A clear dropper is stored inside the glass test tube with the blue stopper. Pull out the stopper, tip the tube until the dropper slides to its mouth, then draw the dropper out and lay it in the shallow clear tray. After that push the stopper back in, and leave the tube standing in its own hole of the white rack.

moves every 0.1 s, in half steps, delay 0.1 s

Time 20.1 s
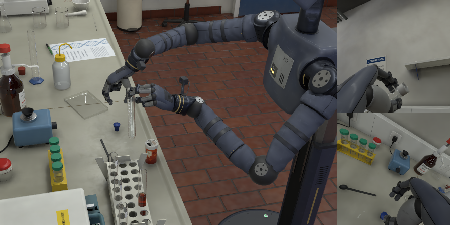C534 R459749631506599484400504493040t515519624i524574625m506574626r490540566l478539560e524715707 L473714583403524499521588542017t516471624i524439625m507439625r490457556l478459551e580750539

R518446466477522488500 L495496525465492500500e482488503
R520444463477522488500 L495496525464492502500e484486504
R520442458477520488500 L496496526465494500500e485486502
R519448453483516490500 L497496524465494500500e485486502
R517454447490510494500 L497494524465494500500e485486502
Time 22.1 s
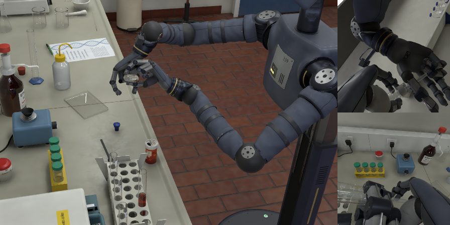C534 R467725608511589455403520515040t515519624i524574625m506574626r490540566l479539560e519710694 L470705599406511469524587457017t516471624i524439625m507439625r490457556l478459551e568736537

R500510504526500506500 L504522489526500506500e513524510
R501512503530500508500 L504528489531500507500
R500512504530500508500 L503528490530500508500
R496512514533500508500 L502528492530500508500
R494512526533500508500 L501526494531500507500t502484496
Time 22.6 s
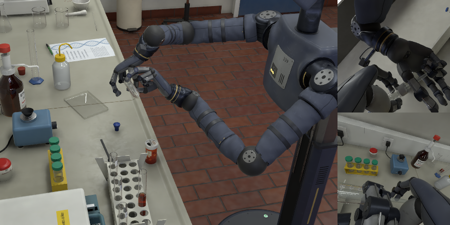C534 R467728610506597475402511518040t515519624i524574625m506574626r490540566l479539560e517706689 L471711596405513472520595477017t516471624i524439625m507439625r490457556l478459551e571742540

R491510539530500508500 L500528496531500507500
R490508545528500507500e497472512 L501526498528500507500
R493504531519500504500 L503516499516500505500
R498500511
L501500498500498500500
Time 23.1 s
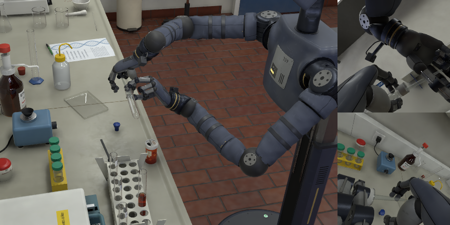C534 R464731620500600500402500520040t515519624i524574625m506574626r490540566l479539560e516700690 L471717596404514476514599501017t516471624i524439625m507439625r490457556l478459551e573748546

hold
hold
R500484500498488499500t500504500i500496500m500495500
R499468497498474499500t500505500i500495500
R502460492499468502500i500495500m500494500
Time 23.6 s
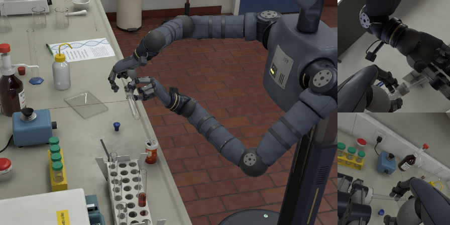C534 R464730620500600501401500516039t515520624i524574625m506573626r490540566l479539560e517700690 L471718595404514475514599502017t516471624i524439625m507439625r490457556l478459551e573748546

R504462486499466502500t500504500i500495500m500494500
R506466474498466499500t500504500i500495500m500494500
R509472461498470499500t500504500i500495500m500494500
R511482458500476500500t500504500i500495500m500494500
R508490463500482500500t500504500i500495500m500494500
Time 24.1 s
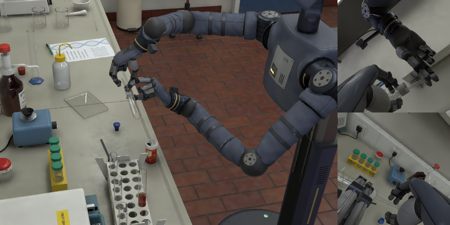C534 R465720616500600500401500487024t515526624i524566625m506564626r490540566l479539560e516695691 L471718595404514475514599502017t516471624i524439625m507439625r490457556l478459551e573748546

R505494480t500504500i500495500m500494500
R503498495t500504500i500495500m500494500 Lt500484495
Rt500504500i500494500m500494500
R500500500500500500500t500505500i500494500m500494499
R500500500t500505500i500494500
